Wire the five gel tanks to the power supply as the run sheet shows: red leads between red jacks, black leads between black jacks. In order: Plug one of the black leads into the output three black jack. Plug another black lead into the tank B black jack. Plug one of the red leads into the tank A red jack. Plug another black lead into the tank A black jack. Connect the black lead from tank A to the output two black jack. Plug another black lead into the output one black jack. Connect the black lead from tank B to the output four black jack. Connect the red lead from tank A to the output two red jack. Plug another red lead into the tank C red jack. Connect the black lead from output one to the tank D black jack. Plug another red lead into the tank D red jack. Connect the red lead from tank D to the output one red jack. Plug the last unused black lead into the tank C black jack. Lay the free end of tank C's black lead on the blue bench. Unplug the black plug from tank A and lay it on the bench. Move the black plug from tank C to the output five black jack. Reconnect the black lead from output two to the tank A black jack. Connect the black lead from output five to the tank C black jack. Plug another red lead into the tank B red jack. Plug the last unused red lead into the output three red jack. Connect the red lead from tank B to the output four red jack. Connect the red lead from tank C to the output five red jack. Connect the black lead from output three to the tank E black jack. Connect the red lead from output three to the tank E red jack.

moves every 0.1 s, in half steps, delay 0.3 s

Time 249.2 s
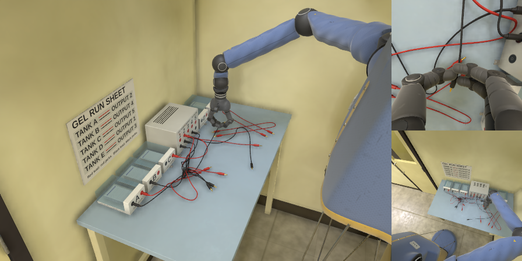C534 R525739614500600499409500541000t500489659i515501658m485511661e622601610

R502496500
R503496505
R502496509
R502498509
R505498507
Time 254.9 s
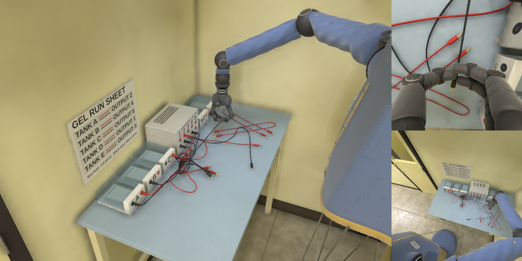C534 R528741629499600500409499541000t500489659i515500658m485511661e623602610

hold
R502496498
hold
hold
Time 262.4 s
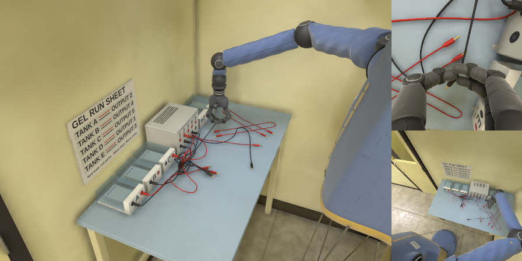C534 R525743629500600500407500536000t500490659i515500658m485510661e624614608

hold
hold
R504496501500524500500
R502498500500548500500
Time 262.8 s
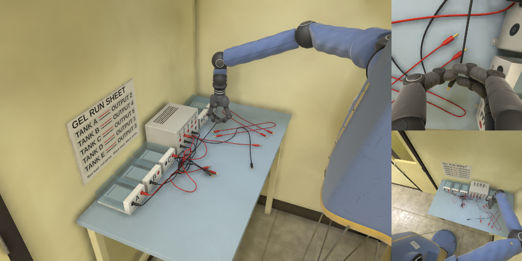C534 R525742630500600500408500539000t500490659i515500658m485510661e624614609

R502498500500558500500
R502496498500554500500e496512497
R502496500502532500500
R504498501502512500500
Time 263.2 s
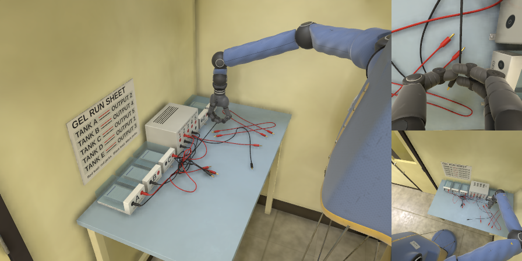C534 R525742630500600500417500555000t500490659i515500658m485510661e625616608

R504496501500502500500
hold
hold
hold
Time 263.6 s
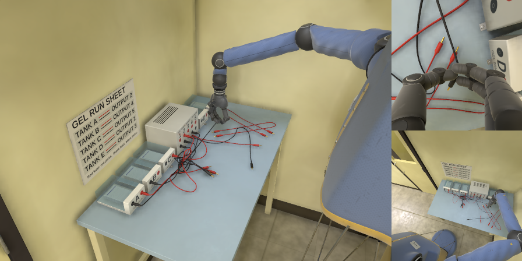C534 R525742630500600501434499575000t500490659i515499658m485510661e625617608

R498498487500496500500
R493498474500490498500
R491498474502466498500
R490496478502442498500
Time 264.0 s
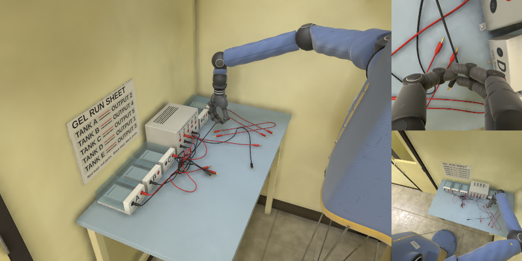C534 R525742629500600500434500575000t500490659i515500658m485510661e625617608

R493496482500434498500e480488498
R492496488502434498500m500492496e480488498
R491498492502434498500t500508495i500496498e478488498
R491500494502434498500
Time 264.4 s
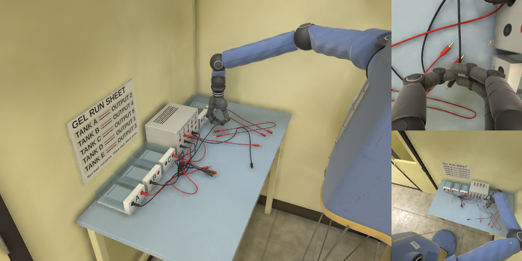C534 R523743625501600501414500551000t500490659i515500658m485509661e623617608

R493500496502434498500t500506496i500497499m500494497
R495500497502434500500t500504497i500499500m500496498
R492500498502434500500t500503498i500500501m500497498
R492498500502434500500e484486499
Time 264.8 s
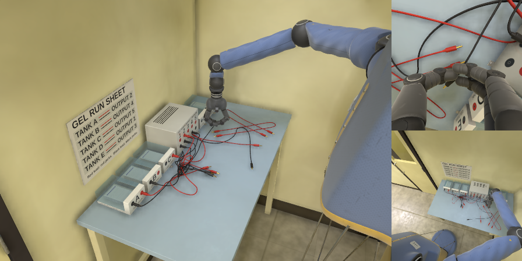C534 R521743624501600503400501502000t500491659i515500658m485508660e620613608

R494500501504434501500i500499500
R494500501504434503500t500503498
R493500503502434502500
R493500505502434502500
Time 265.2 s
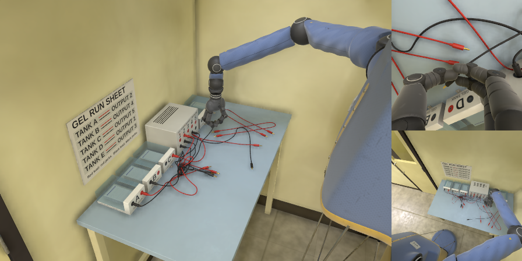C534 R519744625499600505412501452000t500491659i515501659m485508660e618610608

R493500505504434503500e486486499
R491500506504438503500
R487500512502458502500
R489502514500480500500
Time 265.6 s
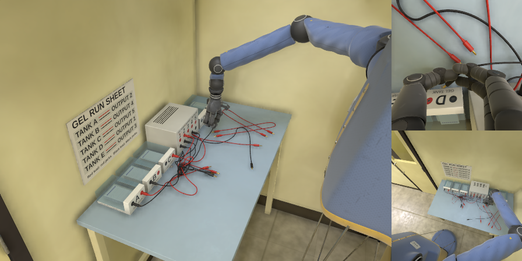C534 R517745626495600504447501415000t500491659i515501659m485508660e618608608

R492498509500492500500
R498498502
hold
hold
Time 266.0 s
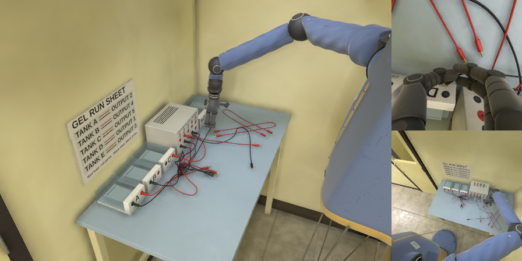C534 R514746629493600503472501404000t500491659i515501659m485508660e615606608

hold
hold
R511488484500506500500
R525480468500514500500
R534476454500538498500
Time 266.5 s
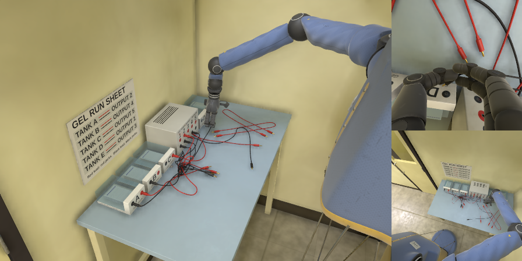C534 R514746629493600504472501404000t500491659i515501659m485508660e615606608

R538476446498562498500
R534484446496572497500e522514502
R529494449496574497500e510516500
R524498452496576497500e506516499
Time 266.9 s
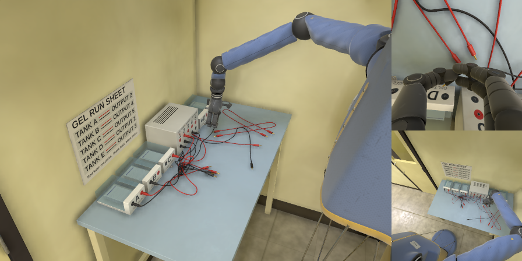C534 R519743623494600505458502409000t500491659i515501659m485508660e620605609

R524498454495576497500e508518500
R526496454494574499500e510518500
R528496455496574499500
R524496452496576499500
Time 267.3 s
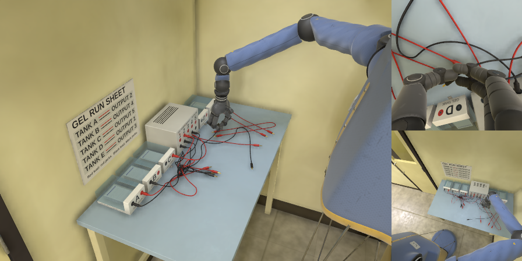C534 R525742612498600505416501446000t500491659i515501659m485508660e625607610

R525500446496576499500
R521506439496572501500
R516512432496564501500e507522497
R509518428498538500500e493518496
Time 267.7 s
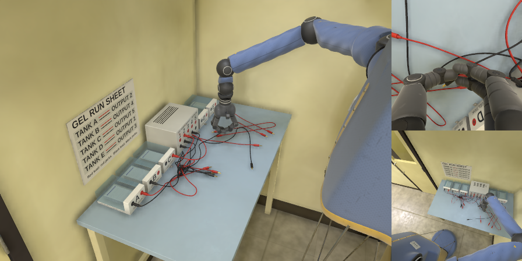C534 R531741602500600502400500502000t500491659i515501659m485508660e630611610

R505524427
R503528435
R503532447
R502532470
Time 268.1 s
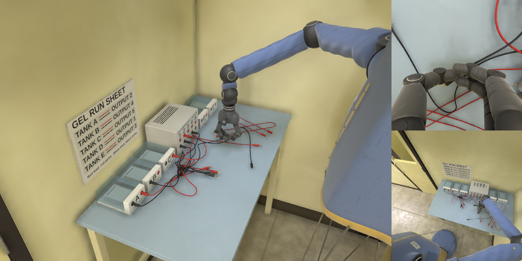C534 R534745588500600500411500545000t500491659i515501659m485508660e631615609

R500526488
R503514496
R503502496
hold
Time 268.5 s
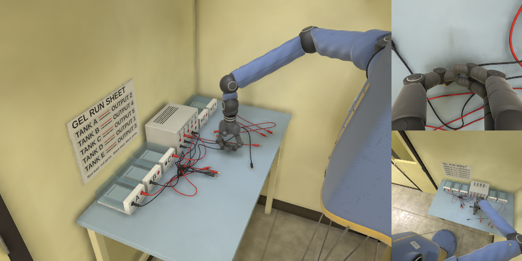C534 R535752577501600500411500545000t500491659i515501659m485508660e628621608

hold
hold
Rt500501498i500501500m500498499
Rt500496499i500508501m500504499
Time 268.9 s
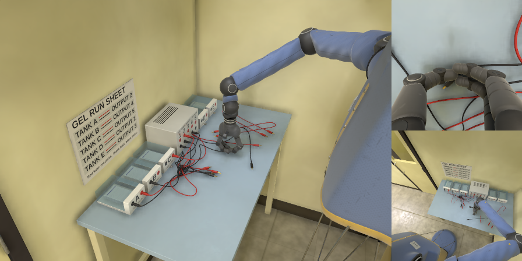C534 R535754577501600500411500545000t500491659i515501659m485508660e628622608

Rt500490501i500510500m500509500
Rt500489501i500516501m500511500
Rt500493500i500512501
hold
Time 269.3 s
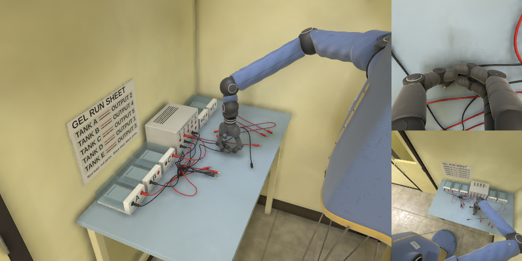C534 R535754577501600500411500545000t500490658i515502659m485508660e628622608

hold
hold
R500488498500512500500
R499470496500534500500e507490504
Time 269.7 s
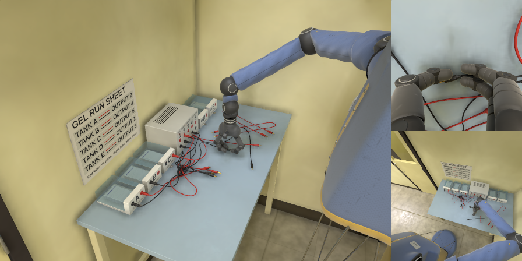C534 R535754577500600500411500545015t500480659i515518660m485518660e628622608

R501460496500552500500e511488504
R502460498500566500500e514494503
R505474503500564500500e514502501
R505490505500548500500e512504500
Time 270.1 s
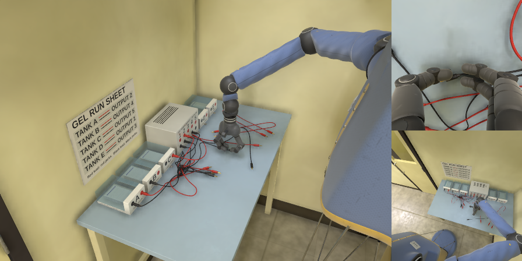C534 R535752577500600500417500556016t500480658i515518660m485519660e628621608

R505500505500530500500
hold
hold
hold
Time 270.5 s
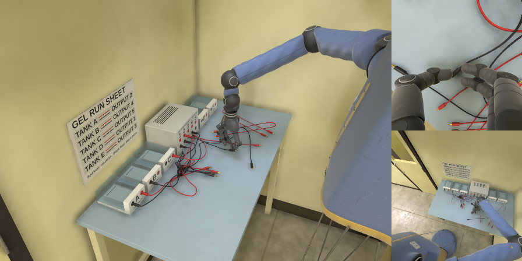C534 R536746578500600500449500586016t500480658i515518660m485519660e631620609

hold
hold
R505506503502502500500t500492500i500508500m500508500
R508516510502506500500
R506522509
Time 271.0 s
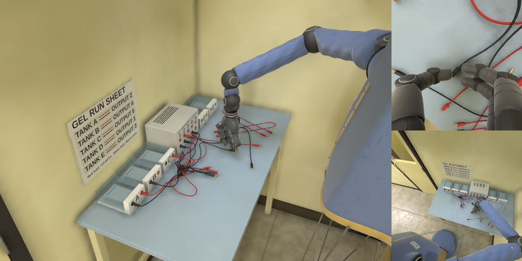C534 R536747578500600500454500589016t500480658i515518660m485519660e632620609

R503524505500502500500
R504524501
R502520500
R500510498
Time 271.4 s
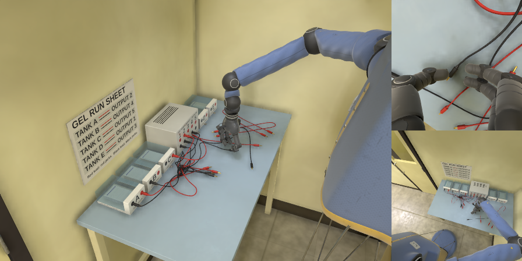C534 R537751581500600500456500590031t500472658i515526660m485526660e633622608

hold
hold
hold
hold
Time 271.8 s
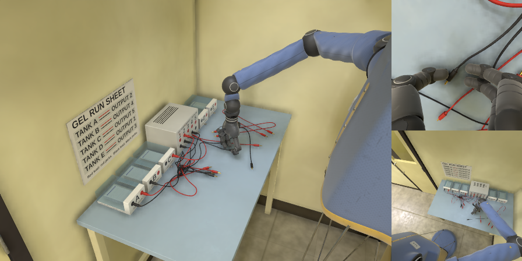C534 R537755581500600500457500590032t500472658i515526660m485527660e632624608

Rt500507500i500495500m500495500
R503498495
Ri500495500m500495500
R501496494i500495500m500495500
R501496494t500502500i500495500m500495500
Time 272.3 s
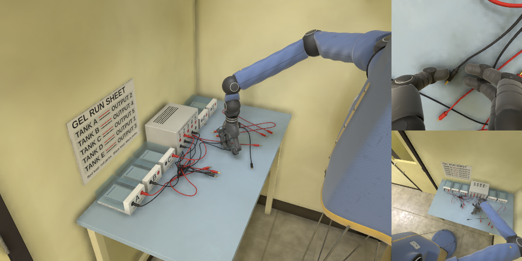C534 R537755581500600500457500590027t500475658i515524660m485524660e632624608

Rt500502500i500495500m500495500
R503498496t500503500i500495500m500495500
Rt500504500i500495500m500495500
Rt500504500i500495500m500495500
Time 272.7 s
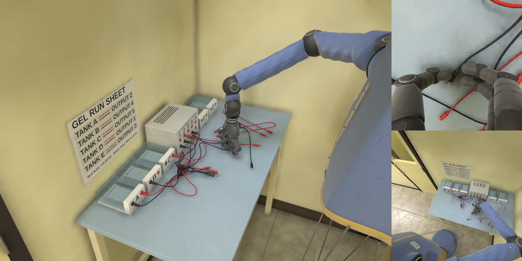C534 R538755580500600500457500590017t500479658i515518660m485518660e633624608

Rt500504500i500495500m500495500
Rt500504500i500495500m500495500
Rt500499500i500494500m500499500
Ri500494499
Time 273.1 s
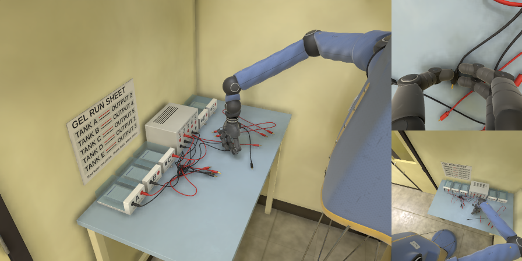C534 R538755580500600500457500590007t500483659i515512660m485512660e633624608

R501496496i500493499m500501499
R501484496t500503499i500498499m500498499
R500470498t500505498i500498498m500497499
R500464498t500505498m500496499
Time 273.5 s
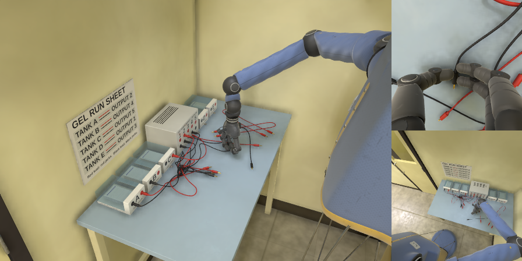C534 R538755580500600500457500590004t500482659i515507661m485511660e633624608

R501464496t500505498i500497498e501482504
R501476496t500506497i500496497m500495498
R500490498
Rt500507496i500495497m500494497
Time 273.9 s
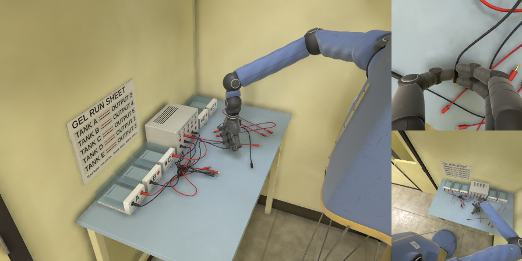C534 R538749580500600500457500590003t500484659i515507661m485511660e634622608

hold
R498494500
R493486513500494498500t500508496i500494497m500493497
R490476527500482498500t500509495i500493496
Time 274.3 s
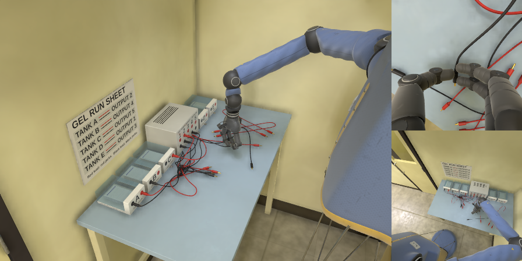C534 R538748580500600500457500590003t500484659i515507661m485511660e634620609

R489470534502464498500m500492496
R491470535503446496500t500510495i500492496
R489474532503438496500e485476503
R488476530505436497500t500511494i500491495m500491495e483474503
